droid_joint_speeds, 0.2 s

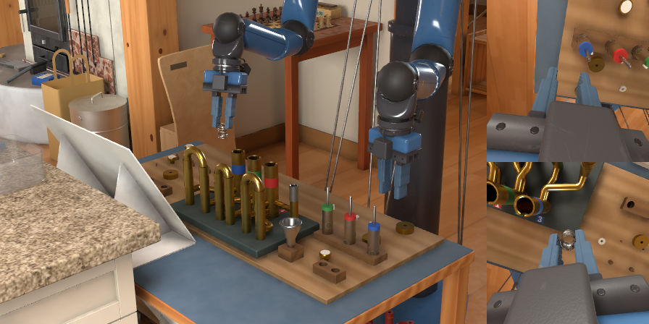R joints -15 9 103 4 -96 -13, 526 -78 205, 26 14 -96, 49 -87 0, 21. L joints 25 16 90 0 -106 -25, 490 407 174, 0 0 -100, 0 -100 0, 28. Torso joints 750. Base. Camera 1667 1337 829, -60 -71 -37, -75 66 -3

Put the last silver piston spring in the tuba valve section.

[-0.49, 0.37, -0.40, -0.14, 0.06, 0.45, 0.82, 0.00, 0.00, 0.00, 0.00, 0.00, 0.00, 0.70, 0.000, 0.000, 0.000, 0.00]
